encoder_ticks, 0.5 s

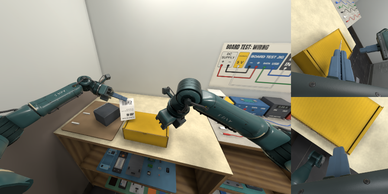R joints 74 20 -63 112 -110 100 38, 421 5 149, 24 24 -94, 71 -70 0, 0. L joints 65 60 -57 84 -44 69 -27, 522 222 195, 14 -90 -40, -70 -38 61, 0. Torso joints 338. Base. Camera 117 19 470, 84 18 -51, 21 -98 0
2893,2273,1327,3323,798,3182,2478,0,2788,2734,1403,3008,1552,2835,1741,0,338,0,0,2048

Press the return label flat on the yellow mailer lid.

2893,2273,1327,3323,798,3182,2477,0,2843,2488,1369,2857,1573,3032,1697,0,338,0,0,2048
